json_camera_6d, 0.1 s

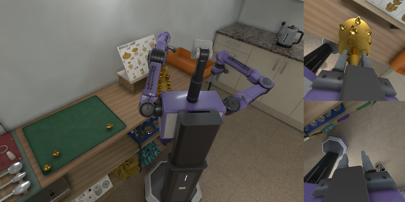R 496 -167 1420, -4 75 66, 88 -29 38, 42. L 79 -292 1408, -4 74 67, 52 -56 65, 44. Base. Camera 1832, 4 -74 -67
{"right": {"position": [0.496, -0.167, 1.420], "rotation": [-0.481, -0.597, 0.642, 0.876, -0.293, 0.384], "gripper": 0.042}, "left": {"position": [0.079, -0.292, 1.408], "rotation": [-0.853, -0.374, 0.364, 0.520, -0.556, 0.649], "gripper": 0.044}, "base": [0.000, 0.000, 0.000]}

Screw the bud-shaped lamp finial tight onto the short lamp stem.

{"right": {"position": [0.496, -0.167, 1.420], "rotation": [-0.481, -0.597, 0.642, 0.876, -0.292, 0.384], "gripper": 0.042}, "left": {"position": [0.078, -0.292, 1.408], "rotation": [-0.849, -0.378, 0.369, 0.527, -0.552, 0.646], "gripper": 0.029}, "base": [0.000, 0.000, 0.000]}
